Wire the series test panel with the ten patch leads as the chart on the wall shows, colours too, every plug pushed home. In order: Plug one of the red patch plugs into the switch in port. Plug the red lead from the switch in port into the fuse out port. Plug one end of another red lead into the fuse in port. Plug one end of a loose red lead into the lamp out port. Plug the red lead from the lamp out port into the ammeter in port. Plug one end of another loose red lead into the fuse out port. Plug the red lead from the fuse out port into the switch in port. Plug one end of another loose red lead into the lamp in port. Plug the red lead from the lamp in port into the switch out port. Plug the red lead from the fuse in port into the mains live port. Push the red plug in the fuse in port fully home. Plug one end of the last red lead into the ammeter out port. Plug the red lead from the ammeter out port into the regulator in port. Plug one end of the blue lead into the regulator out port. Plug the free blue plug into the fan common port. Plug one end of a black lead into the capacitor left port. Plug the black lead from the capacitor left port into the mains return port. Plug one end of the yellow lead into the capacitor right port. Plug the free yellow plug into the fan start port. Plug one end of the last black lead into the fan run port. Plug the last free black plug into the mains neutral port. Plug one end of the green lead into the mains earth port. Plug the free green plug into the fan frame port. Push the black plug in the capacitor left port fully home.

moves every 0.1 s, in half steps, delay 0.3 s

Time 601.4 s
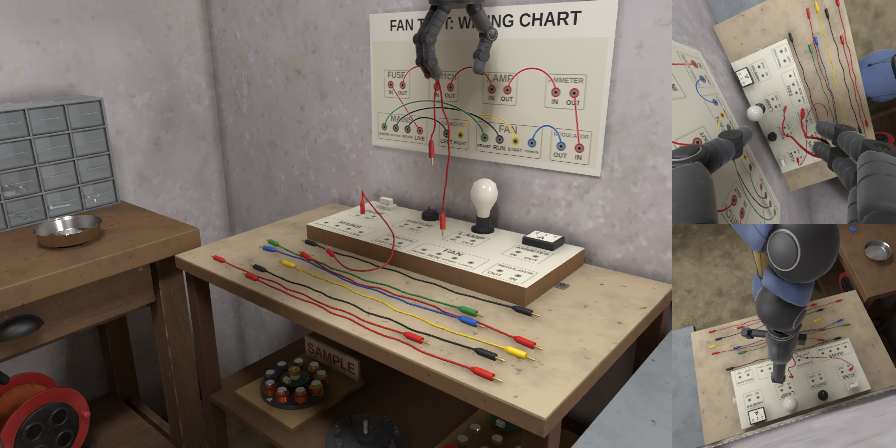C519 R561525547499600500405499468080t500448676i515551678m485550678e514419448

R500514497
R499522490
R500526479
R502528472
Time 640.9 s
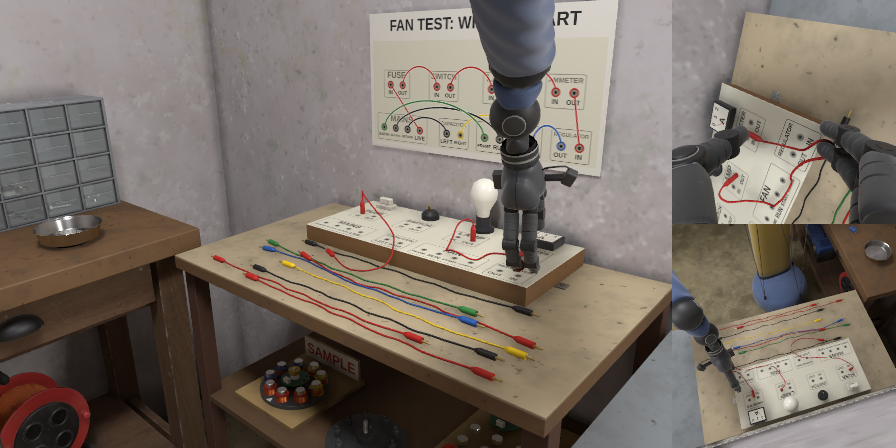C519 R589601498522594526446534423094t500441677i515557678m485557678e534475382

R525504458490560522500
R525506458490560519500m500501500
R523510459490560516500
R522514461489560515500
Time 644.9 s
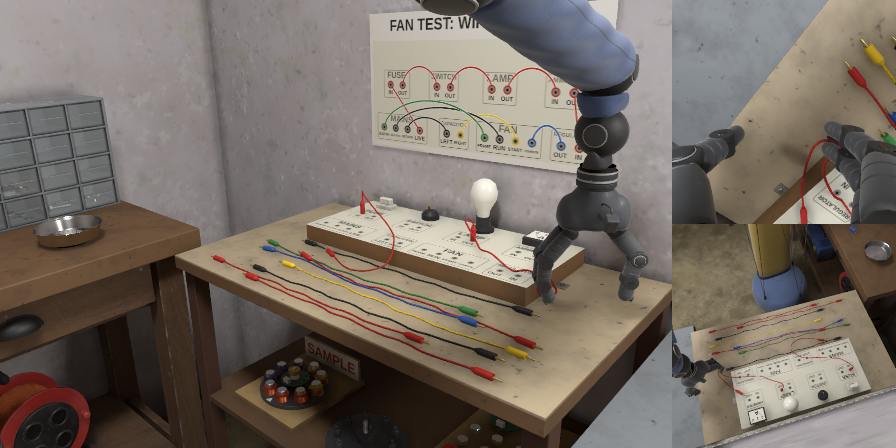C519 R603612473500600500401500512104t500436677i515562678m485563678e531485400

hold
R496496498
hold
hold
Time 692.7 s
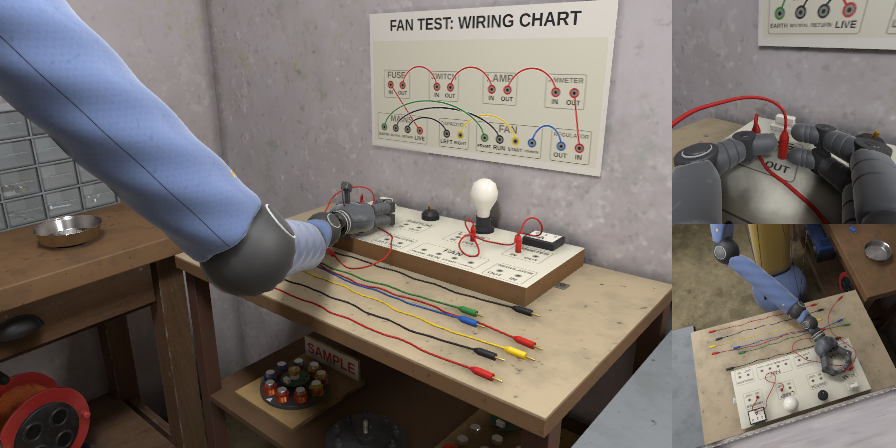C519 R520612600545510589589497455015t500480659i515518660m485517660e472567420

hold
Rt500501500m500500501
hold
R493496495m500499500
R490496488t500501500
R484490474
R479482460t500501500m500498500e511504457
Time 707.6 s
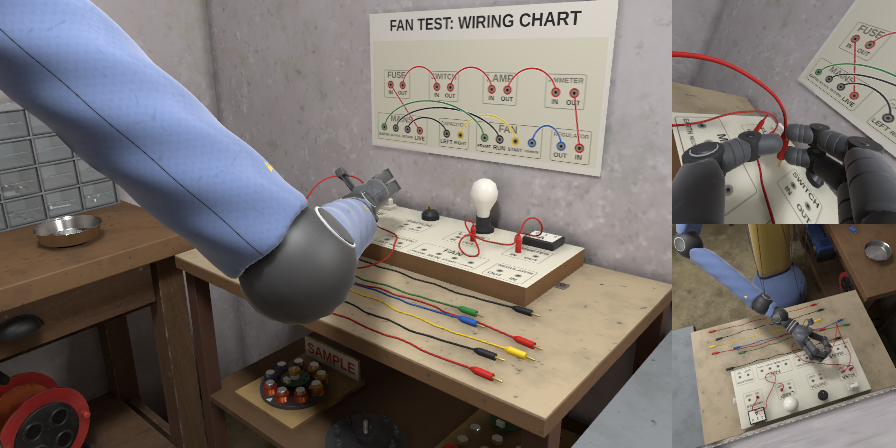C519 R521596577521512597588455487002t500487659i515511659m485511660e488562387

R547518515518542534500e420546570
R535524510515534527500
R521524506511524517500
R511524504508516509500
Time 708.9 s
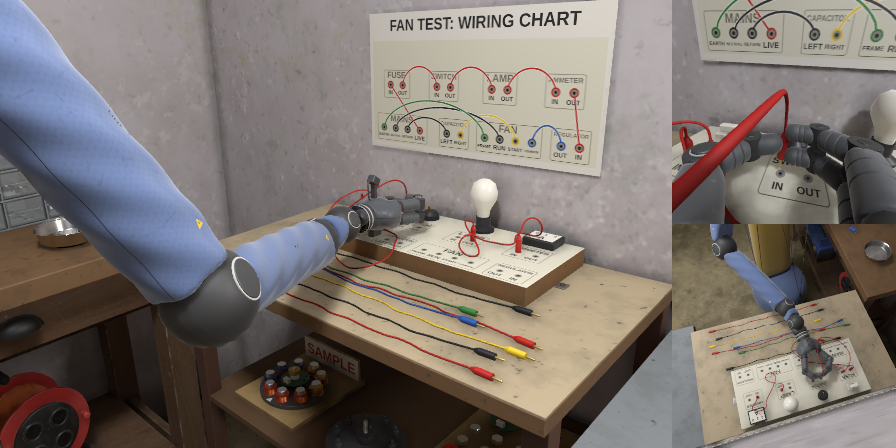C519 R539604581558509581581500442002t500487659i515511659m485511660e462577406

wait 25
R496496498496500495500
R494498500494500492500
R496498501492500491500
R496498501494500490500
hold
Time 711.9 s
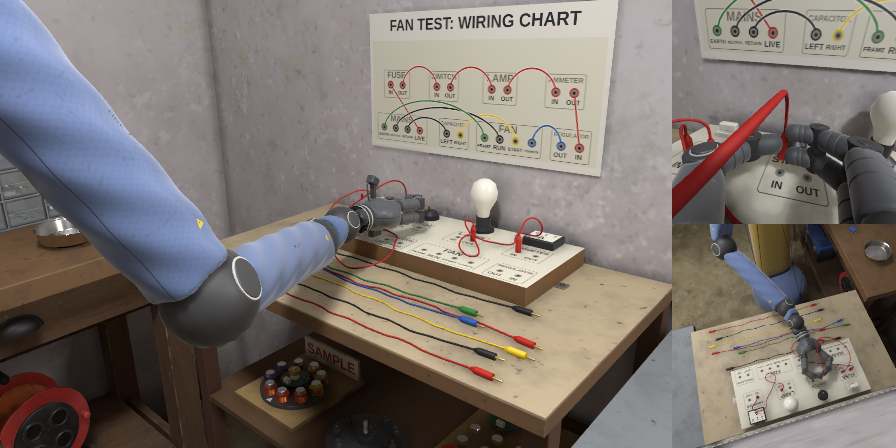C519 R539604581558509581581496442002t500487659i515511659m485511660e463577406

hold
hold
hold
hold
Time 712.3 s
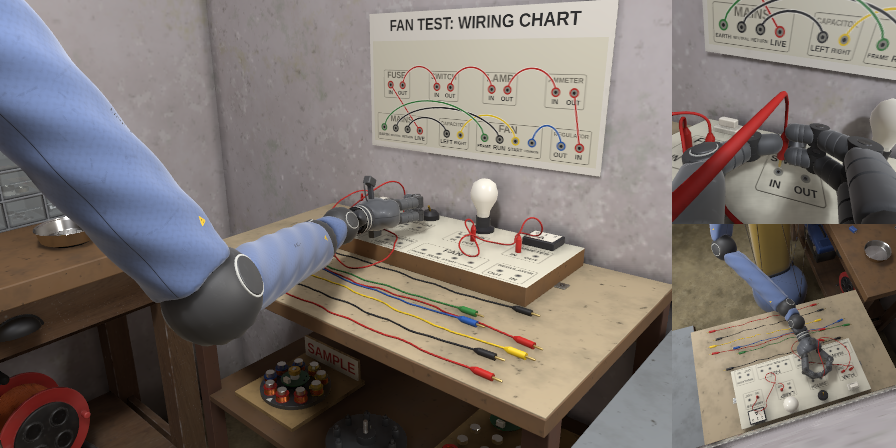C519 R538605581558509581581491442002t500487659i515511659m485511660e463577407

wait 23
R497500500
R496502498
R496504498
R497506500
R500506503
R501504504e509494511
R501502504e511494509
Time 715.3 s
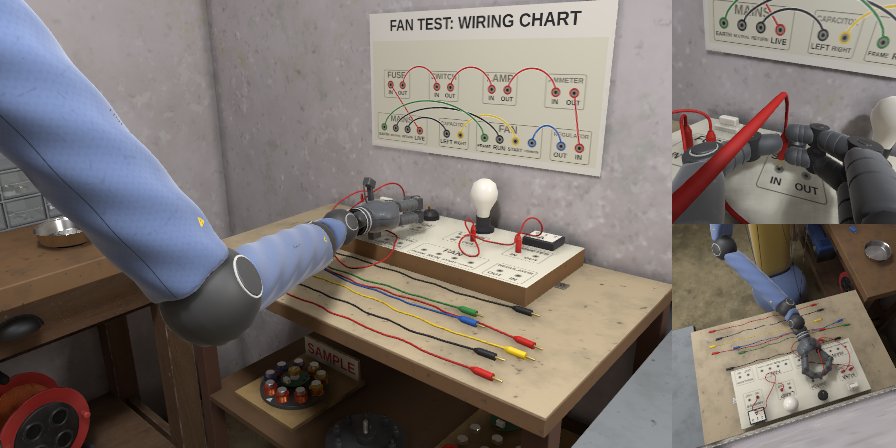C519 R538606581558509581581491442002t500487659i515511659m485511660e462577407

R501500502e504496507
R498500501e498498507
R497502500
R496502498
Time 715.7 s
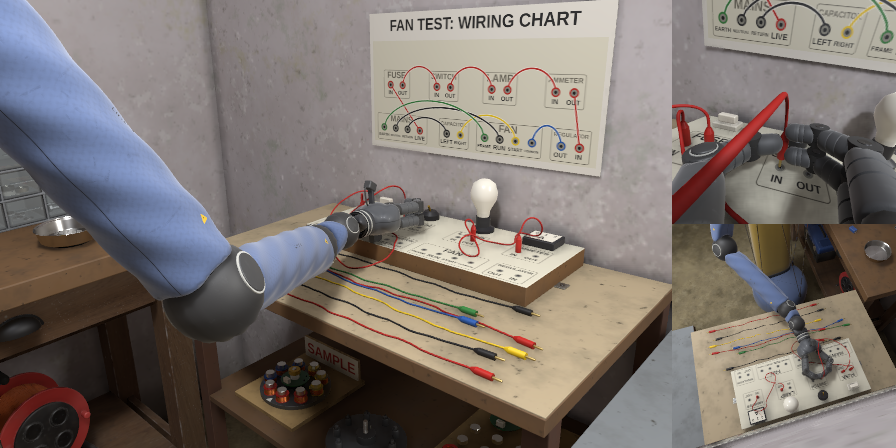C519 R539608582558509581581491442002t500487659i515511659m485511660e463576408

R497502497
hold
R497500500
hold
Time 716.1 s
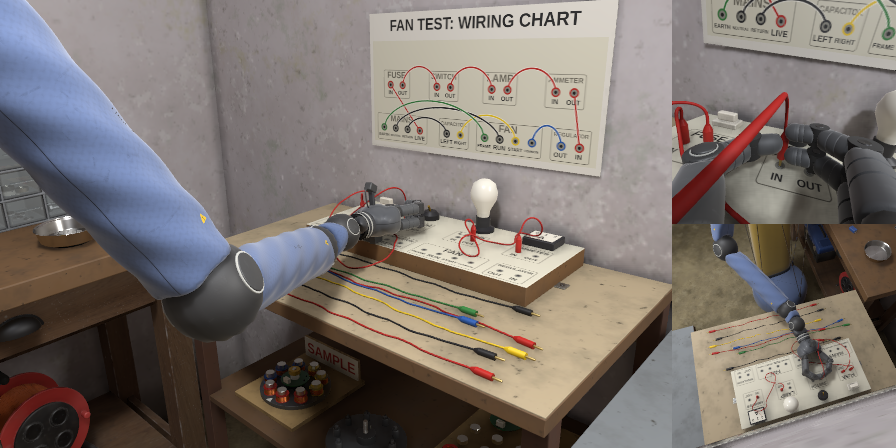C519 R539608582558509581581491442002t500487659i515511659m485511660e463576408

hold
R497502500498500501500
R497506500498500504500
R496510498
R496514498
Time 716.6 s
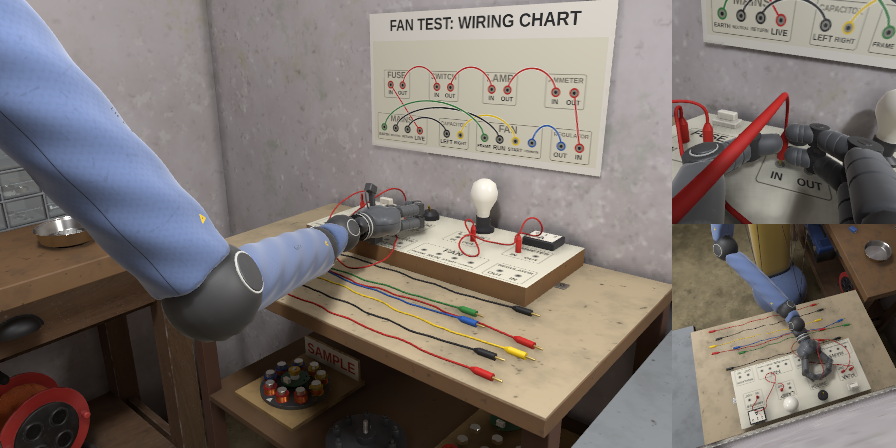C519 R539609582558509581581491442002t500487659i515511659m485511660e463576409

R494514500
R494516500
R496518498
R496518498
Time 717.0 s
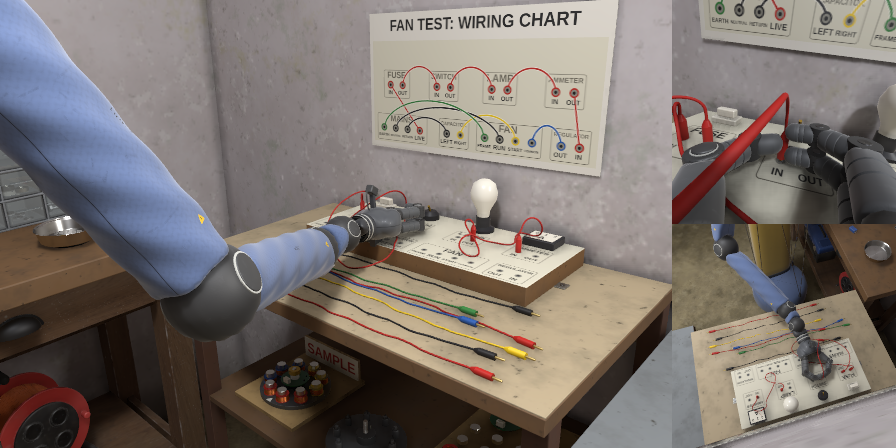C519 R539611582558510581581492442002t500487659i515511659m485511660e462577409

R496512498t500517488i500487493
hold
R496506498
R496500498
R496498498
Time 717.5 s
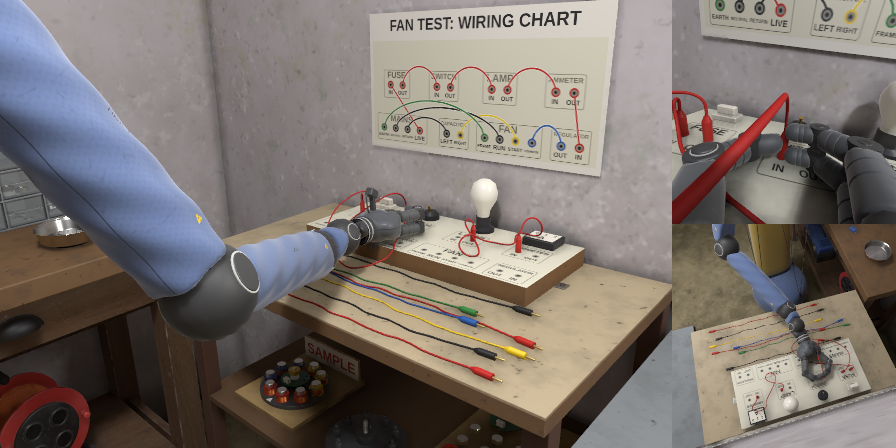C519 R539612582558510581581492442002t500487659i515511659m485512660e462577410

hold
hold
Rt500515490i500489494m500487492
Rt500507495i500496498m500494496
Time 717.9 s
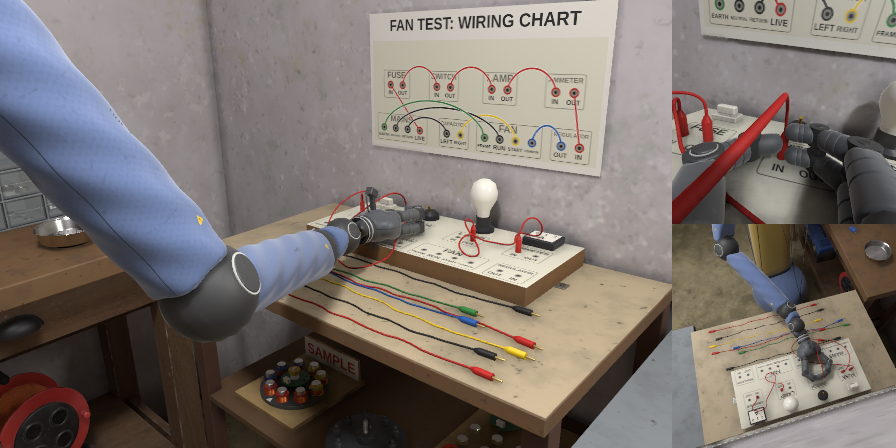C519 R539612582558510581581492442002t500487659i515511659m485511660e462577409

Rt500497499i500504500m500503499
Rt500494501i500507501m500507500
Rt500493500i500508501m500507500
Rm500507500
Rt500498499i500502500m500505500
hold
Rt500501500
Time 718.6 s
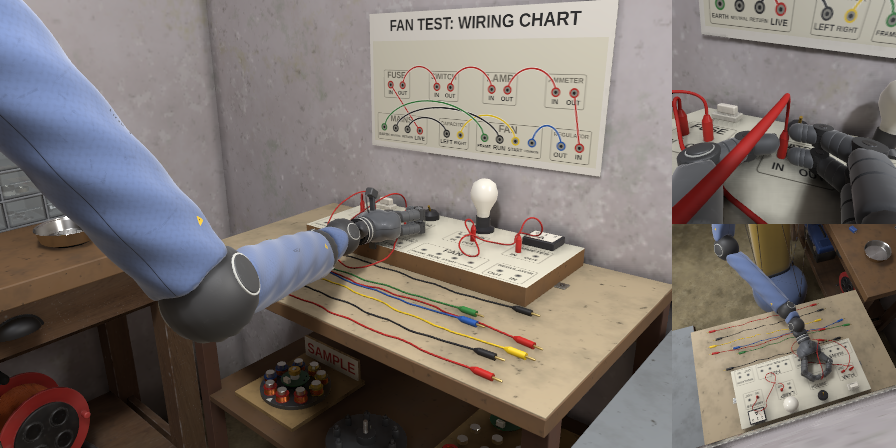C519 R539612582558510581581492442014t500481659i515517660m485517660e462577409

hold
Rm500500501
Rm500499501
Rm500498501
R493496495m500498500
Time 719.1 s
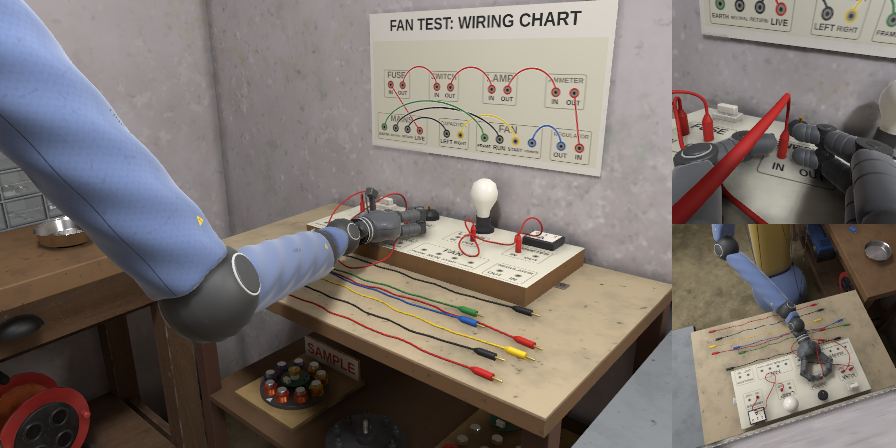C519 R539612582558510581581492442016t500480658i515518660m485521661e462577409

R488494489m500498500
R481488477
R472480463m500498499e504504458
R476474450497500503500m500499499
R487472435490500506500
R499468428483500511500t500494500i500506500m500507500
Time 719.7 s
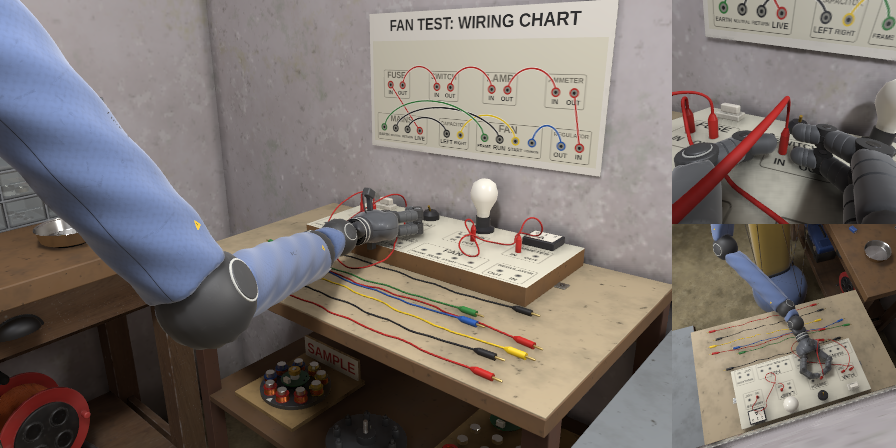C519 R536611578558511581581492442015t500480659i515518660m485519661e462578402

R505462425477498516500e544478419
R506454432476498518500e553470429
R502442446474500519500e548468449
R496438461474500519500t500499500e542472472
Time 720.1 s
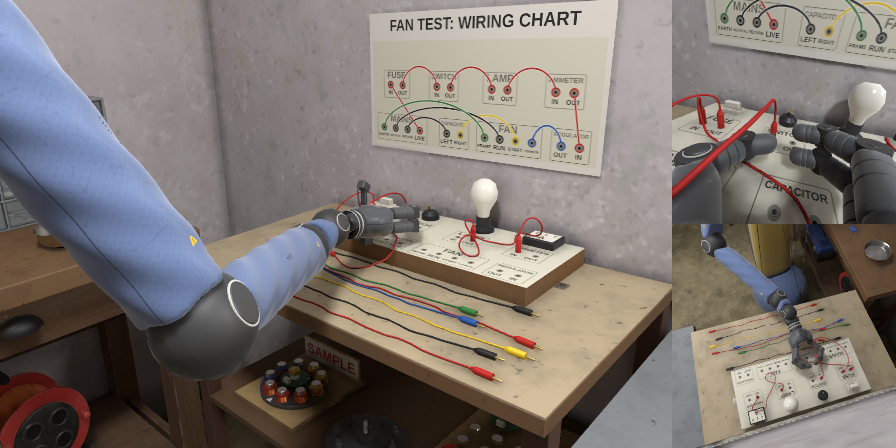C519 R534606566558520579582492443017t500480659i515519660m485519660e465578389

R494434474477500516500e535476492
R496446485480500514500e524484506
R498464494486500509500
R499480498494500505500
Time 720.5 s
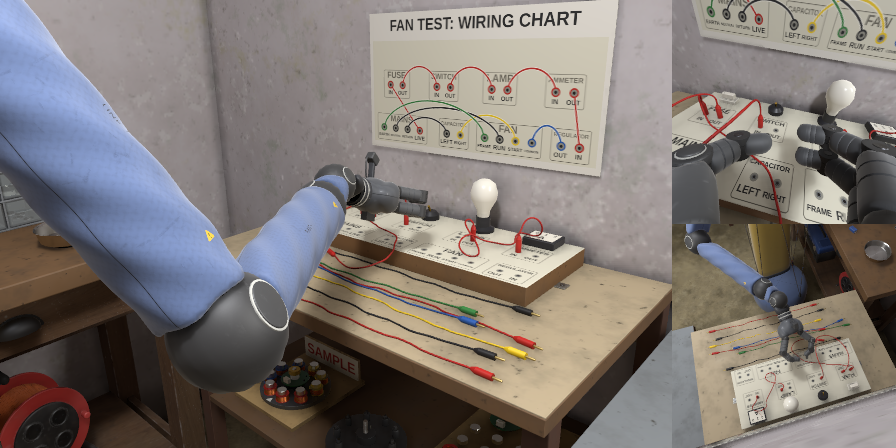C519 R534594552553544573583493444028t500474658i515524660m485525660e476571377

R499490498497498503500
hold
hold
hold
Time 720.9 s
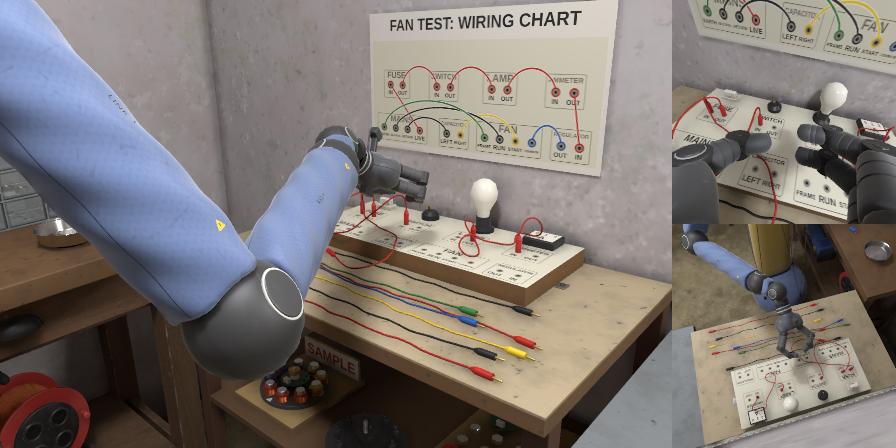C519 R534588551550552569583493445028t500474659i515524660m485525660e478570378

hold
hold
R497498503
hold
hold
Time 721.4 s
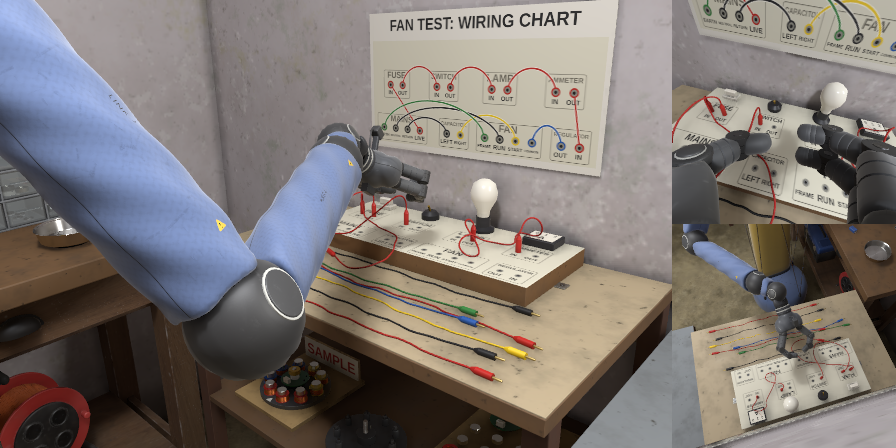C519 R534588550549553569584493446028t500474659i515524660m485525660e478570378

hold
R492496499502496493500t500499500i500501500m500501500
R487494500504490483500
R481496503509482474500
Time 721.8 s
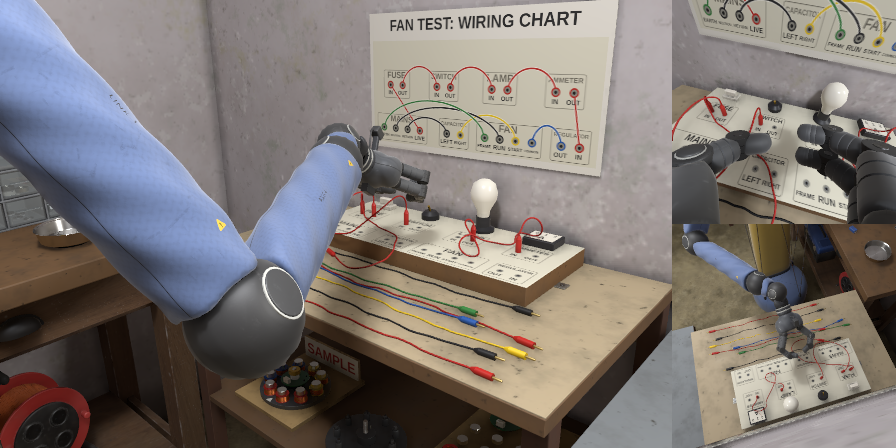C519 R534588551549553569584493446028t500474659i515524660m485525660e478570379

R475500505513476466500e516482457
R469504503513468460500
R460506502514460457500
R456508500511452460500
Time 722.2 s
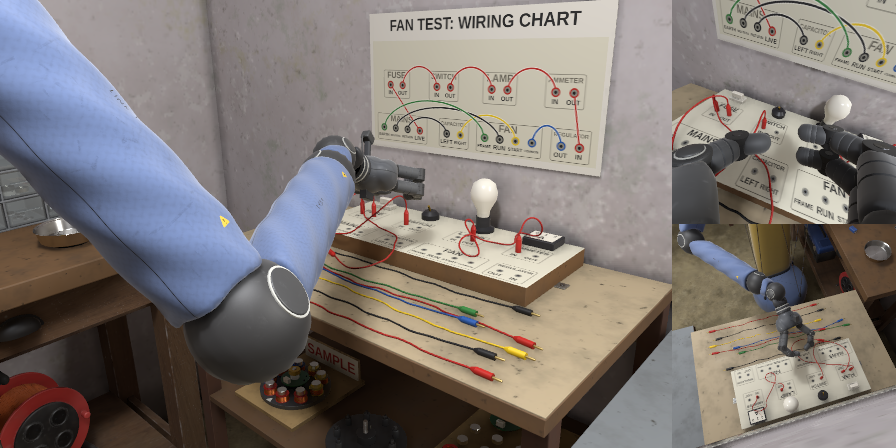C519 R530588552548540578587480456030t500473659i515525660m485526660e481567372

R455508499508448462500
R456508498506446466500e553448476
R454510495504442471500e562440487
R455510493501438473500
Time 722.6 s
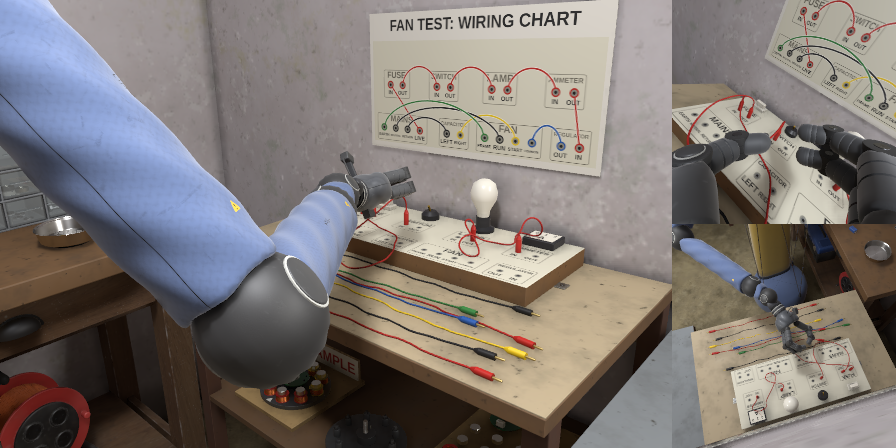C519 R521589553528521593588455483030t500473659i515525660m485526660e487560363

R455510493498438476500
R458508493496438477500
R458508493495438478500
R462508495492442478500
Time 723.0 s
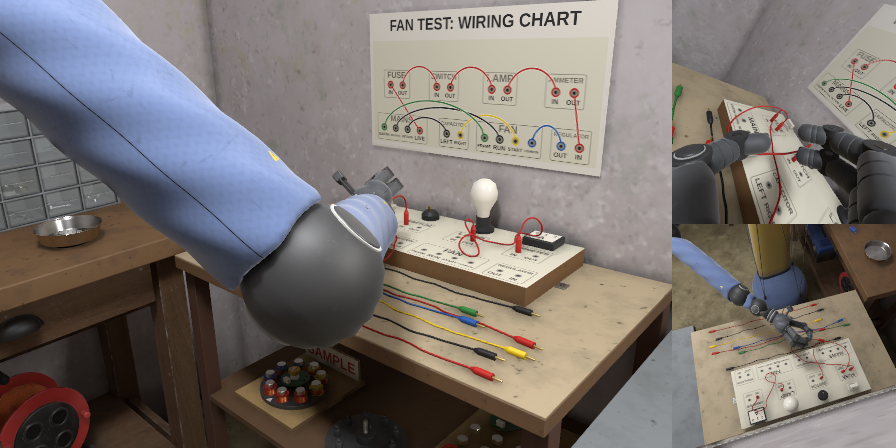C519 R511592552490518598576437519030t500473659i515525660m485526660e499548362

R466508497489446478500
R469508500487452475500
R470508502484456472500
R471506503480458467500
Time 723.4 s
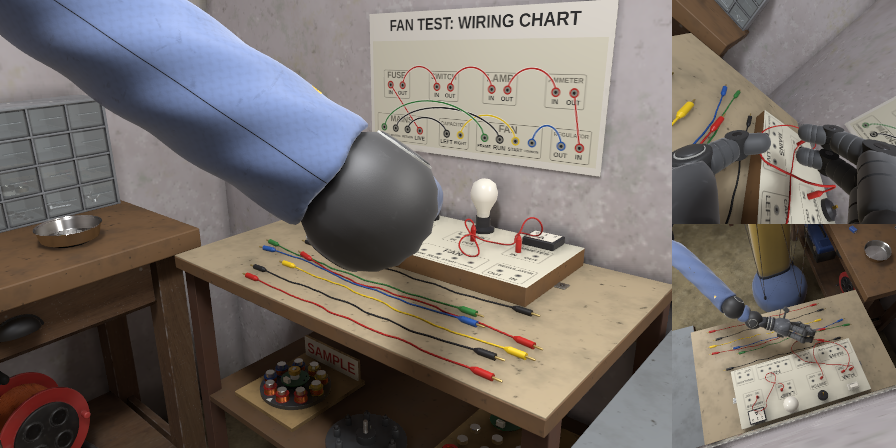C519 R501596550455526585549428548030t500473659i515525660m485526660e511535374

R473506505476464465500
R472508508473466462500
R474510509470466455500
R475510513468468449500
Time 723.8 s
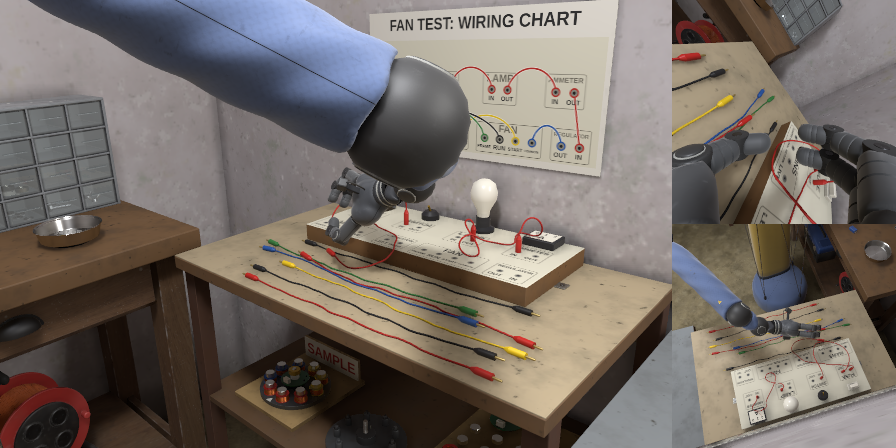C519 R495599550442548565515427567030t500473659i515525660m485526660e519521391

R473512515466470447500
R475514513465472446500
R478518514465476443500
R478520514467478445500
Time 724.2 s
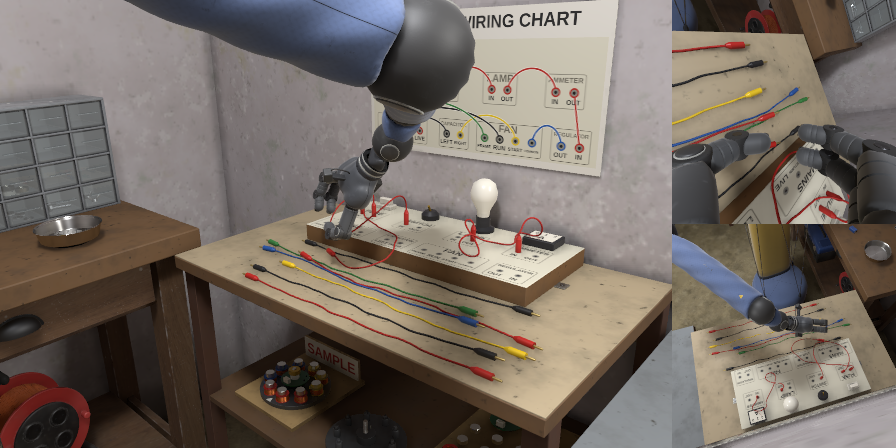C519 R490604552452579539475445580030t500473659i515525660m485526660e522507413

R480520514472482451500e462458626
R486518512478488461500
R491516505484492472500
R493514504490494482500
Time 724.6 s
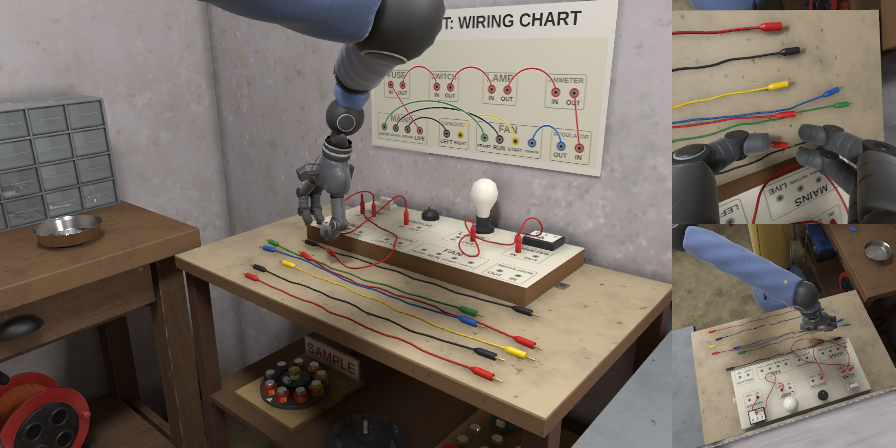C519 R487610554482597514447479582030t500473659i515525660m485526660e517497439

R494510502494496490500
R497504500
R496502501
hold
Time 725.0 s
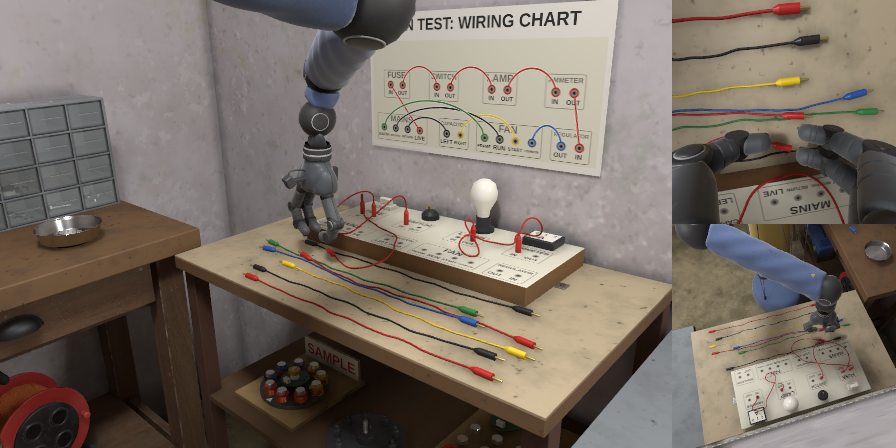C519 R487614555495600505441493580030t500473659i515525660m485526660e512495449

hold
hold
hold
hold
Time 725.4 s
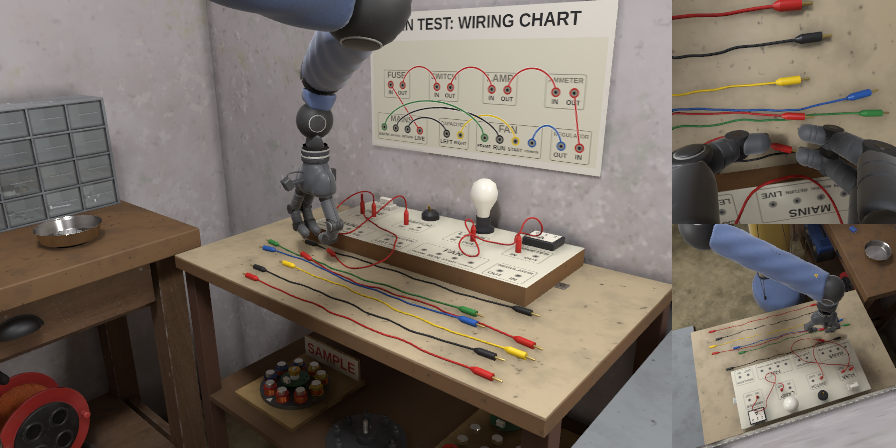C519 R487615555496600505441494580030t500473659i515525660m485526660e512495450

hold
R499496498
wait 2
R496500495
R484518484
R475534474502498499500
R480538480
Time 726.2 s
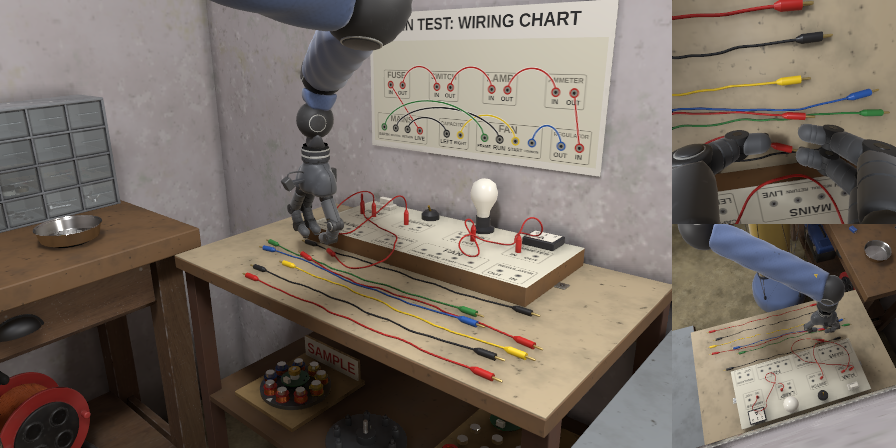C519 R487615555496600505441494580030t500473659i515525660m485526660e512495450

R492532494500500500500
R497524500
R497520500
R497512500
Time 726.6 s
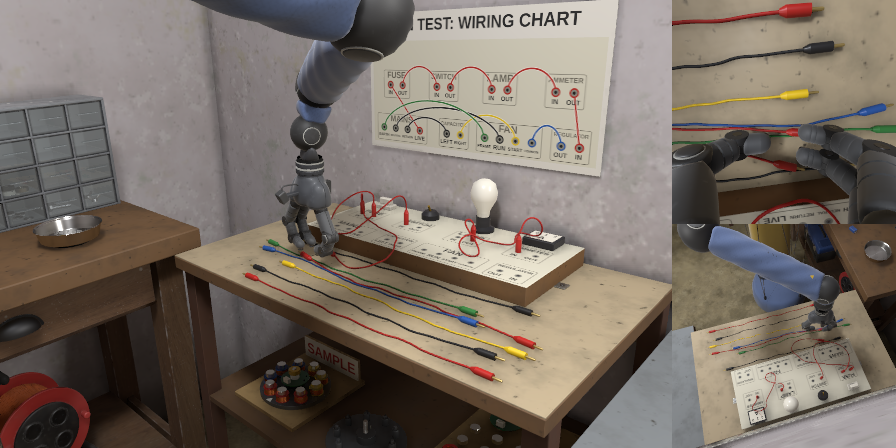C519 R484622551496600505440494580030t500473659i515525660m485526660e511500448

R497504500
R495500504
R493502511
R490500522
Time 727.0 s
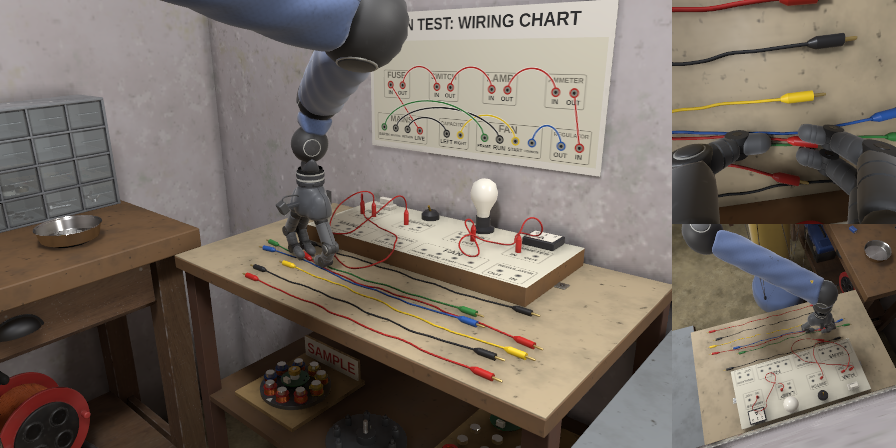C519 R484626551496600505440494580030t500473658i515525660m485526660e510502448

R488500529
R490496522t500501501
R494488508
R497472500t500501501e506486500
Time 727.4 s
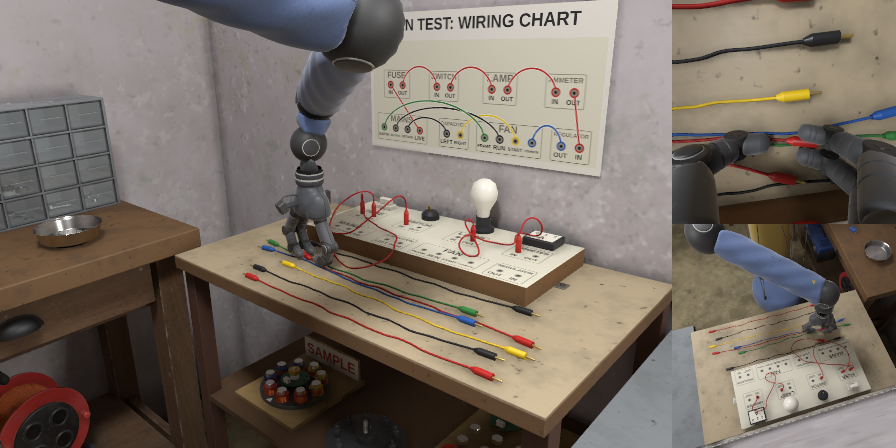C519 R483626554496600504440494580031t500472658i515525660m485526660e508502452

R497458497502496499500e510474502
R494460500500480497500t500501500i500499500m500499500
R493470504500462497500
R490478506500450494500
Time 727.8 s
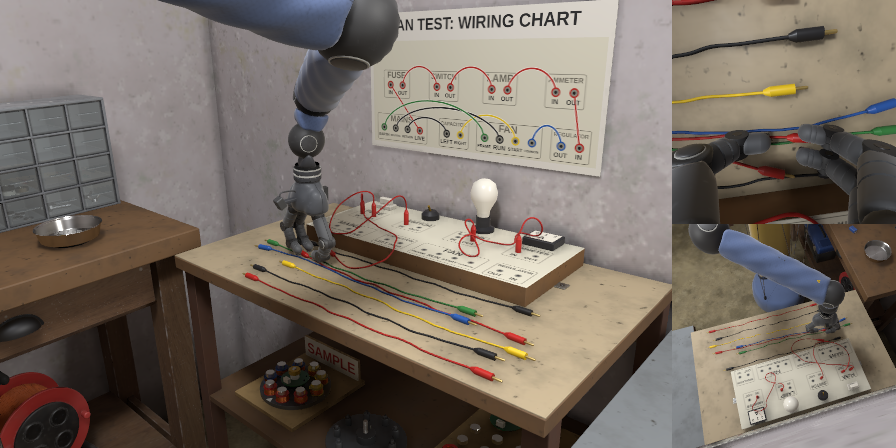C519 R482623556496600505440494580030t500473659i515525660m485526660e509499452

R490484503502442493500
R490486503502440493500
R491490502502440493500
R491490502504440492500e500474513
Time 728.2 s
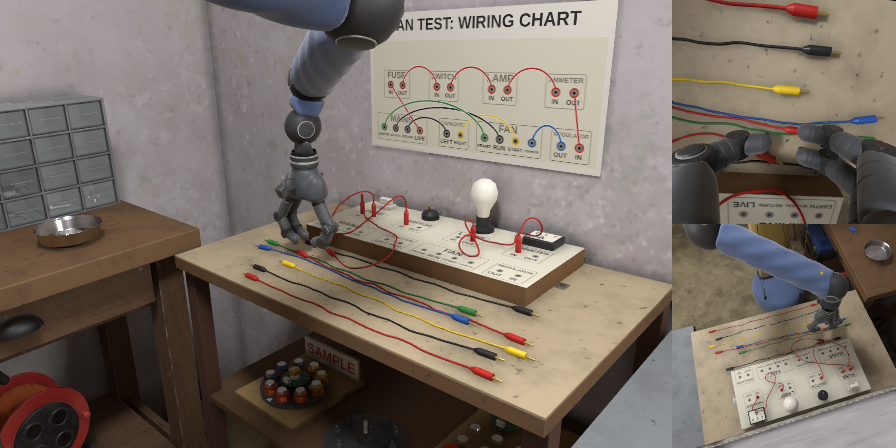C519 R481617557498600505418496557028t500474659i515525660m485525660e510493454

R493490501504442492500
R494490502503440495500
R497492503502440496500
R497494503502440499500
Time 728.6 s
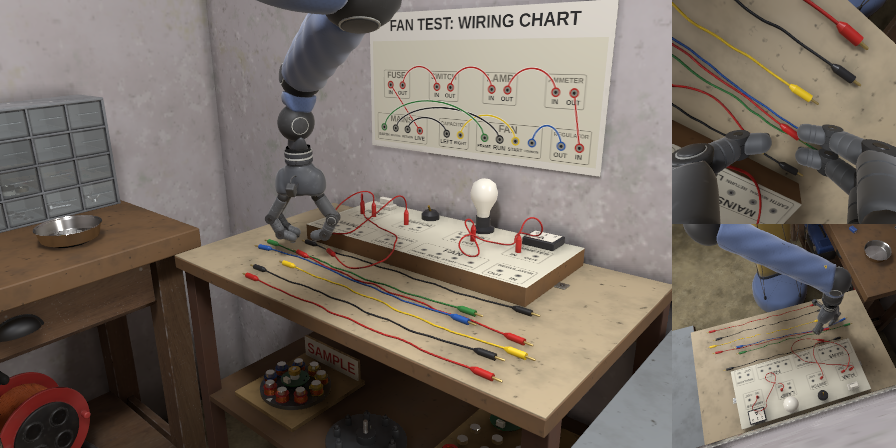C519 R479616557501600507401500513028t500474659i515524660m485525660e511487456

R497494503501442502500
R498496504503450503500e501484504
R498500501501462504500
R500498503500474503500
